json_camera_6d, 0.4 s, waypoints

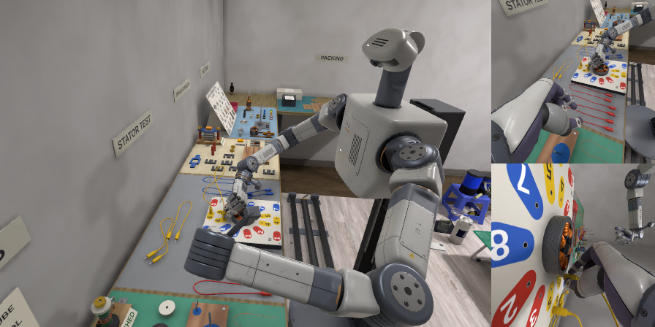R -76 194 1078, -71 70 -7, 43 35 -83, 1, tips 15 35 124, 16 57 126, 6 45 63, -10 43 57, -22 42 52. L -35 219 672, 38 63 68, 58 41 -70, 8, tips 15 -30 125, 15 -63 125, 6 -43 74, -10 -40 66, -22 -39 60. Base. Camera 744, 3 -88 -48
{"right": {"position": [-0.076, 0.194, 1.078], "rotation": [0.563, 0.619, 0.547, 0.427, 0.349, -0.834], "gripper": 0.001, "thumb": [0.015, 0.035, 0.124], "index": [0.016, 0.057, 0.126], "middle": [0.006, 0.045, 0.063], "ring": [-0.010, 0.043, 0.057], "little": [-0.022, 0.042, 0.052]}, "left": {"position": [-0.035, 0.219, 0.672], "rotation": [0.723, -0.658, 0.209, 0.579, 0.412, -0.704], "gripper": 0.008, "thumb": [0.015, -0.030, 0.125], "index": [0.015, -0.063, 0.125], "middle": [0.006, -0.043, 0.074], "ring": [-0.010, -0.040, 0.066], "little": [-0.022, -0.039, 0.060]}, "base": [0.000, 0.000, 0.000]}

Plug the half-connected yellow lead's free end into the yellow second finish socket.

{"right": {"position": [-0.077, 0.199, 1.081], "rotation": [0.565, 0.615, 0.550, 0.427, 0.353, -0.833], "gripper": 0.000, "thumb": [0.017, 0.046, 0.121], "index": [0.018, 0.045, 0.122], "middle": [0.006, 0.045, 0.063], "ring": [-0.010, 0.043, 0.056], "little": [-0.022, 0.042, 0.052]}, "left": {"position": [-0.036, 0.219, 0.672], "rotation": [0.723, -0.659, 0.209, 0.579, 0.412, -0.704], "gripper": 0.008, "thumb": [0.015, -0.030, 0.125], "index": [0.015, -0.064, 0.126], "middle": [0.006, -0.043, 0.075], "ring": [-0.010, -0.041, 0.066], "little": [-0.021, -0.039, 0.060]}, "base": [0.000, 0.000, 0.000]}
